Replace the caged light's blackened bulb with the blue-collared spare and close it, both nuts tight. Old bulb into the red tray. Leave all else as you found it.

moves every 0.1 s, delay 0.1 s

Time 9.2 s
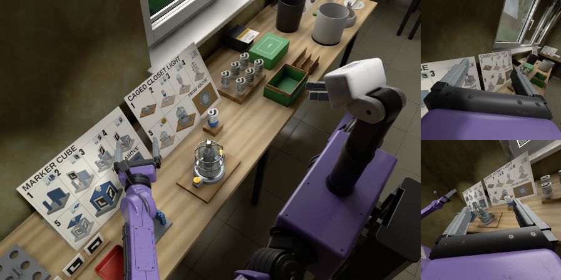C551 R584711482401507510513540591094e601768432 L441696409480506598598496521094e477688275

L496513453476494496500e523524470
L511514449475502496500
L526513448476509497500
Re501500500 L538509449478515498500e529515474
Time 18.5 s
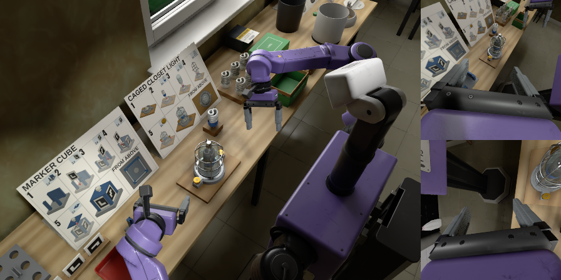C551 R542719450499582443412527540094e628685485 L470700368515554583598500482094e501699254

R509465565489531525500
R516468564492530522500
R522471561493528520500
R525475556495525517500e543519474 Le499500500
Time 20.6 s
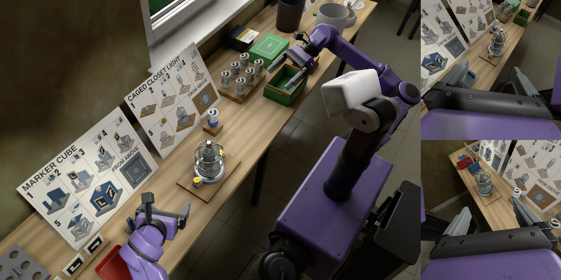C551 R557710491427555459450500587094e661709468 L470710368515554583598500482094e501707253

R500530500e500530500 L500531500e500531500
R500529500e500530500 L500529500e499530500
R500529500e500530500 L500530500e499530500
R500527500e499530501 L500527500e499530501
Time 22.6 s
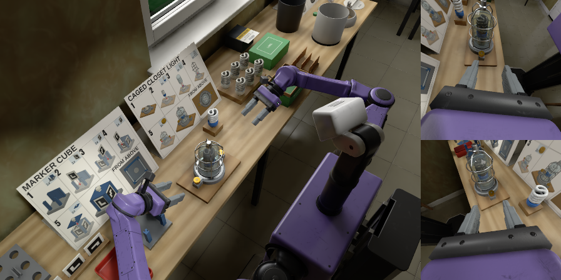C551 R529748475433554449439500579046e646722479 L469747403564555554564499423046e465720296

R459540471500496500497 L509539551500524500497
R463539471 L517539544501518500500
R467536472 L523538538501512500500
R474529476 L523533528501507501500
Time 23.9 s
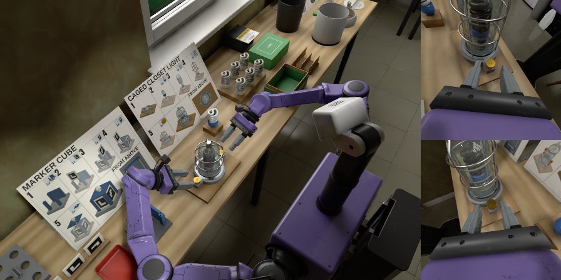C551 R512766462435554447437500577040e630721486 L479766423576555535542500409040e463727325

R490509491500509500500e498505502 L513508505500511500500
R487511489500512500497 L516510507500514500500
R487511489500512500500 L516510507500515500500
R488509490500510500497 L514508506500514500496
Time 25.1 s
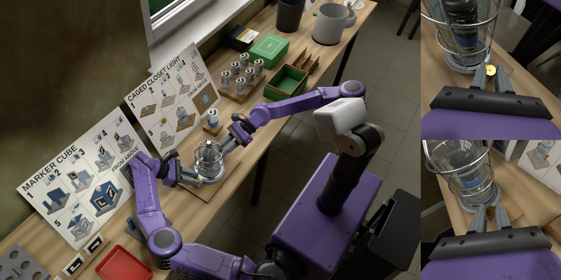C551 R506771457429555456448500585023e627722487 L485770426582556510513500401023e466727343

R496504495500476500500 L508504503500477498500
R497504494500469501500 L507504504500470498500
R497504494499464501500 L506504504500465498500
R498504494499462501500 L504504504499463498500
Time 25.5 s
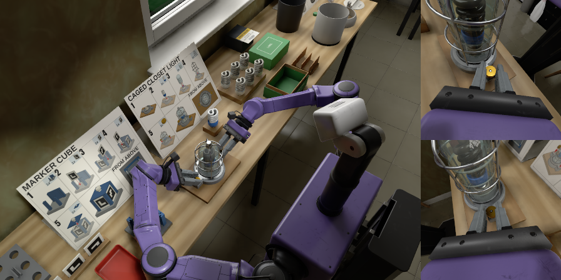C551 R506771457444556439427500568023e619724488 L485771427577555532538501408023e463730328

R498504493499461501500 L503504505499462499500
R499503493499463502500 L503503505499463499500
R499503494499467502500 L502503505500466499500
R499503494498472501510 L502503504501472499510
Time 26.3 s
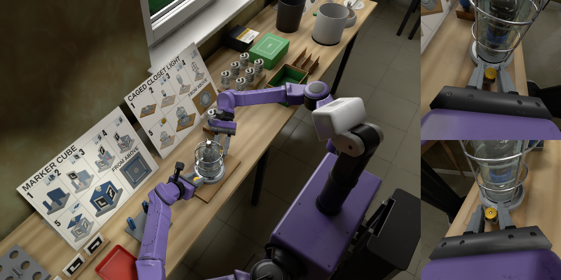C551 R506772455485554417402500518031e596724488 L486771429549554568581500442031e463730308

R500499500500506500500 L498500502500499500500
R499500501500514500500 L497501506
R498500501500523500500 L501501511
R498500501500529500500 L508500513
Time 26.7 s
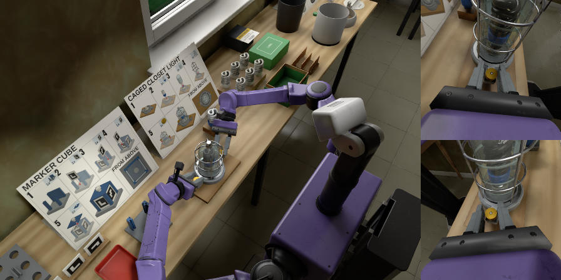C551 R506772455476555420404500529031e601724488 L486771430549554568582500442031e463731309

R498499501500529500500 L511500509
R498499501499526501500 L511500502
R501500499499518501500 L506500492
R502500495 L498500484
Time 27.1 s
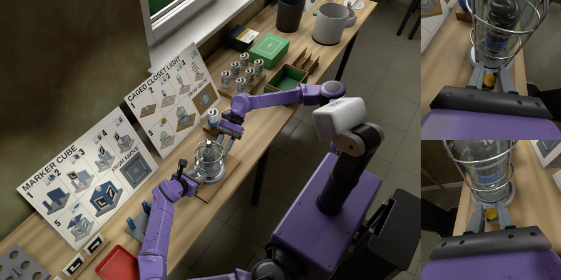C551 R505772455454554430416500555031e613725489 L489771431548555569582500443031e463730310

R499500489500504500500 L491500481
R493500486 L489500480
R489500489 L488500487
R488499496 L489500496
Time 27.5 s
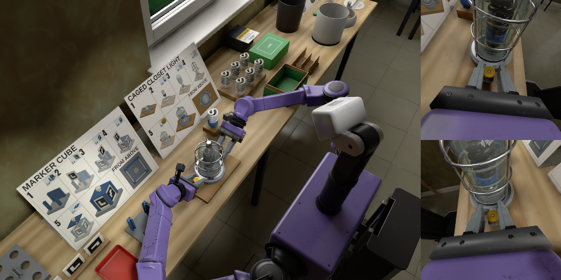C551 R504772452451554431418500558031e613725489 L485771426548554569582500443031e464730305

R494499508 L494500507
R502500516 L502501516
R510501520 L509500520
R513500521 L512500519
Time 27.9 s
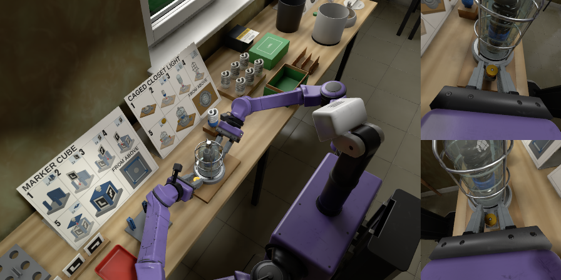C551 R504772455452554431418500557031e612725489 L485771429549554568582499442031e463731308

R514501515 L513500513
R512501505 L512501503
R506501493 L506500492
R498499484 L499499483
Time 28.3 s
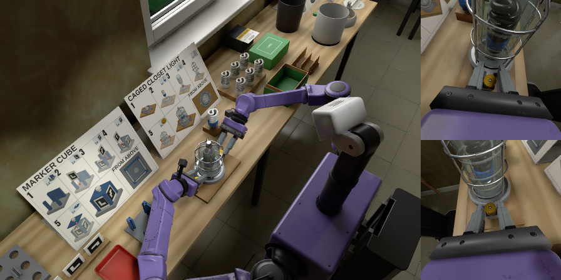C551 R507772458451554431418500558031e616725489 L489772431548555568582500443031e463730310

R491499480 L491499480
R488499479 L489500480
R487499486 L488500486
R487499496 L488500496
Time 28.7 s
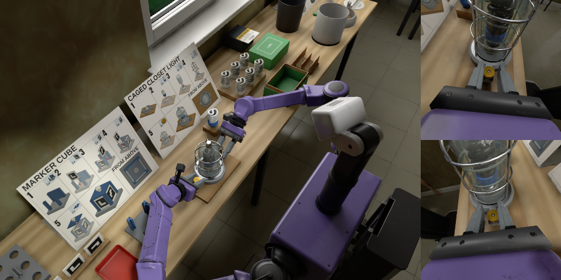C551 R504772453451554432418500558031e613725489 L485771426548554569582500443031e464730305

R494500507 L494500507
R502500516 L502500515
R509501520 L509500520e497497518
R512500522 L513500520e497495519
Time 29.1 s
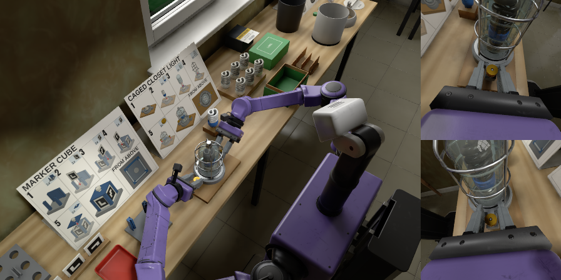C551 R504772455452554431418500557031e612725489 L485771429549554569582500442031e463731308

R513501514 L513500513e498495511
R512501505 L512500503
R506500494 L506501491
R499499484 L499500484
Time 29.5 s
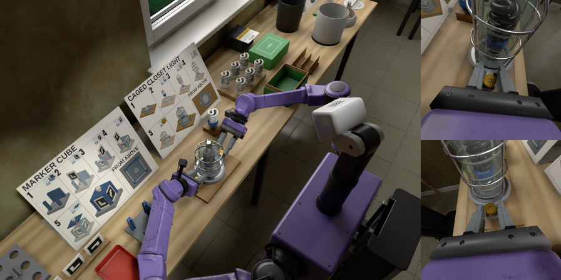C551 R507772458452554431418500558031e616725489 L489772431548555568582500443031e463729310

R492499480 L491500480
R488500480 L489500480
R487500486 L488500486
R487499495 L488499496
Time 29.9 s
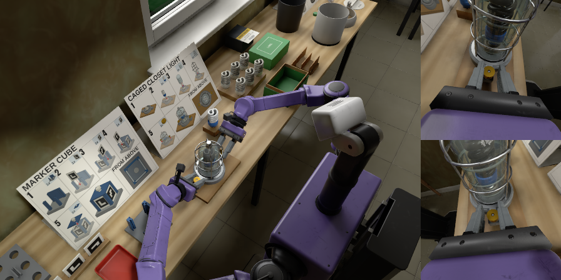C551 R504772453451554432418500558031e613725489 L485772426548554569582500443031e463729305

R494499507 L494500507
R502500516 L502500515
R509501520 L509500520
R513500521 L512500520
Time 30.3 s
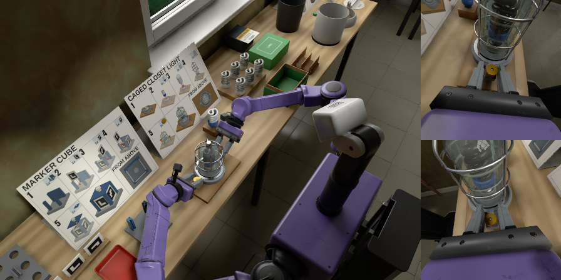C551 R504772455452554431418500557031e612725489 L485771429548554569582500442031e463730308

R513500515 L514500513
R513501504 L512501503
R506500493 L506501492
R498500484 L498500484
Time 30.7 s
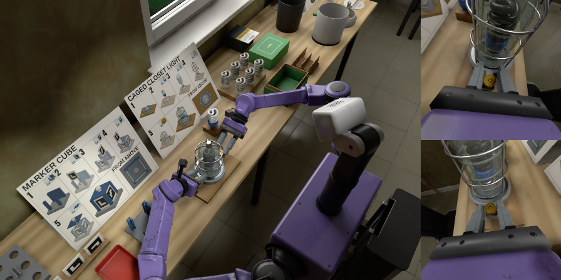C551 R507772458452554431418500558031e616725489 L489772431548555569582500443031e463729310

R491499480 L491499480
R488500479 L489499479
R491499483 L492499483
hold
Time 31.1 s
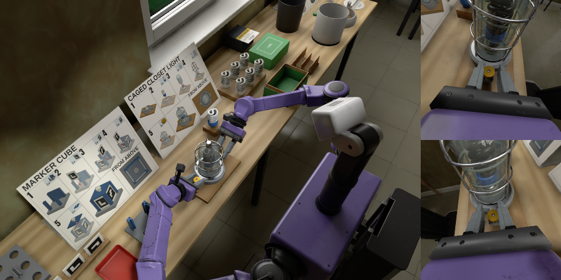C551 R504772453451554432418500558031e613725489 L485771426548554569582500443032e463729305

R499499494
hold
hold
R497500500 L497500502
R494500504 L494500506
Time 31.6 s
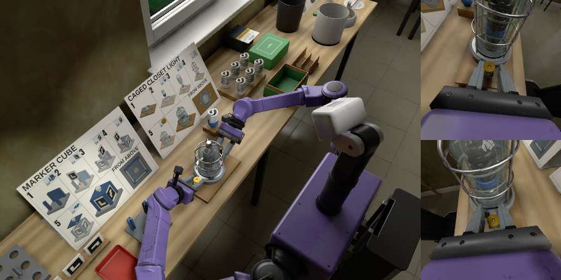C551 R503772452451554432418500558031e612725489 L485771425548554569582500443031e464729304

R497500510 L497500512
R502500517 L503500516
R509500520 L509500519
R512500521 L512500519
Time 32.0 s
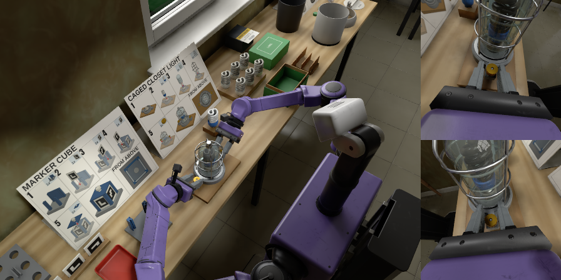C551 R504772455452554431418500557031e612725489 L485771429549554568582500442031e463730308

R513500514 L513500513
R512500505 L512500503
R506500493 L506500493
R499500485 L498500484
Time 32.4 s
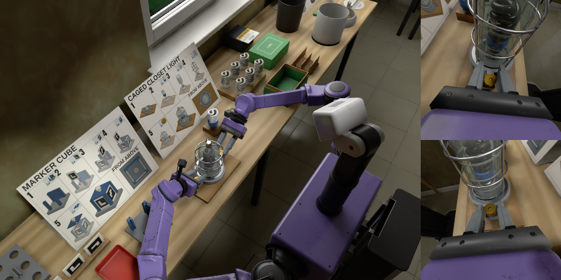C551 R507772458452554431418500558031e616725489 L489772432548555568582500443031e463729310

R491500480 L491500480
R488500480 L488500480
R487499486 L488500487
R488499496 L488499496
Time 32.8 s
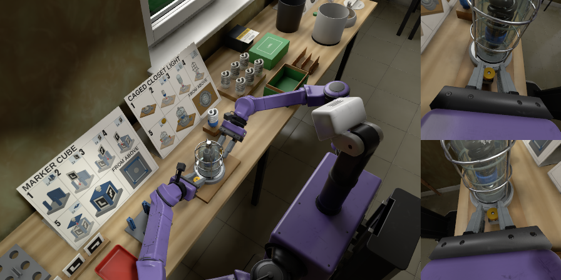C551 R505772453452554431418500558031e613725489 L486772427548554569582500443031e463730305

R494499507 L494499507
R502500515 L502499515
R509500520 L509500519
R512500522 L512500520
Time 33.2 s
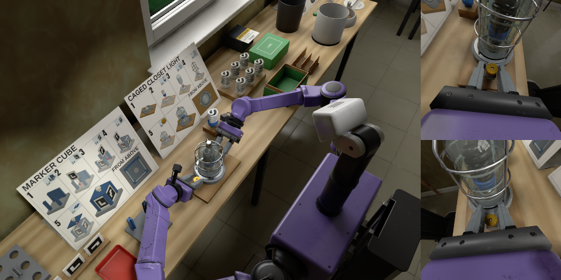C551 R504772455452554431418500557031e612725489 L485771429549554568582500442031e463730308

R514500514 L513501513
R512500505 L512501503
R506501493 L506501493
R498500484 L499499484
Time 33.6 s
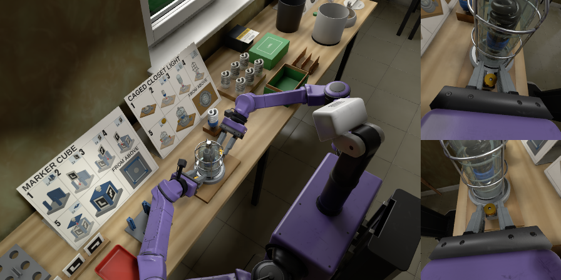C551 R507772458452554431418500558031e616725489 L489772432548555568582500443031e463730310

R491500480 L491499480
R488500480 L488500480
R487499487 L488500486
R488499496 L488500496
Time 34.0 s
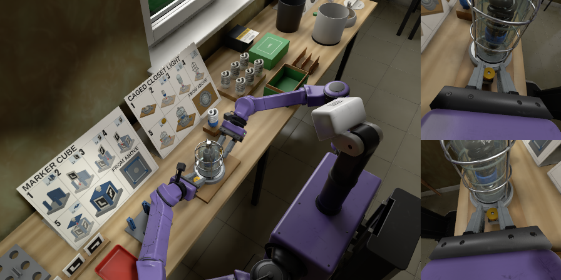C551 R504772453451554432418500558031e613725489 L486771427548554569582500443031e463730305

R494499507 L495500506
R502500516 L502499515
R509500519 L509500520
R513500521 L512499520
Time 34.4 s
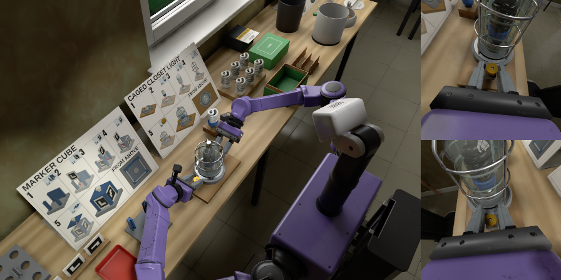C551 R504772455452554431418500557031e612725489 L485771429548554569582500442031e463730308

R513500515 L513500512
R512500505 L512500503
R506500493 L506501492
R498500484 L499500484
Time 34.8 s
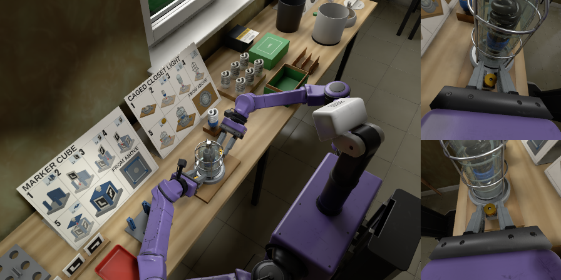C551 R507772458452554431418500558031e616725489 L489771431548555569582500443031e463730310

R491500480 L491500480
R488500479 L488500480
R487499487 L487500487
R488499496 L489499496
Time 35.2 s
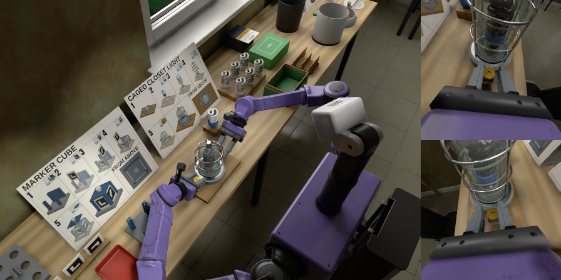C551 R504772453451554432418500558031e613725489 L486772427548554569582500443031e463730305

R494499507 L494499507
R502500516 L502500515
R509500520 L509500519
R513500521 L512500519
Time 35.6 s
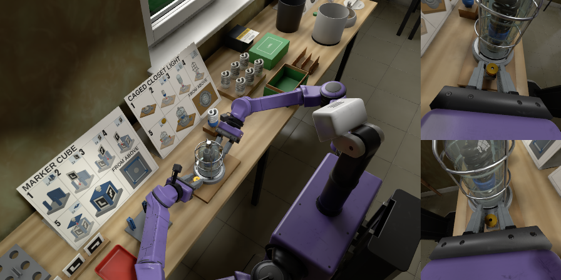C551 R503772454452554431418500557031e612725489 L485771428549554568582500442031e463730308

R513500515 L513500513
R512501505 L512501503
R506500494 L506500492
R498500484 L499500484
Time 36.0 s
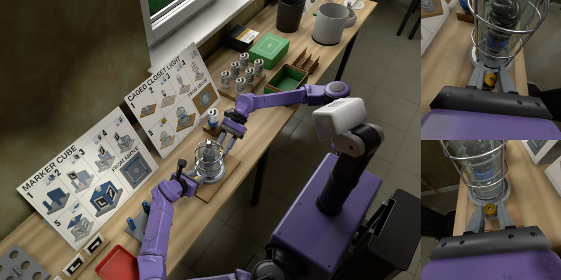C551 R507772458452554431418500558031e616725489 L488772432548555569582500443031e463730310

R491499480 L491500481
R488499479 L489500480
R487499487 L487500487
R488499496 L489500496
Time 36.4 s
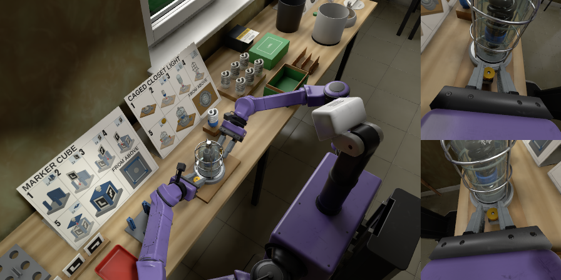C551 R504772453451554432418500558031e613725489 L486772427548554569582500443031e463730305

R494499507 L494499506
R502500515 L502499515
R509501519 L509500520
R513501521 L513500519
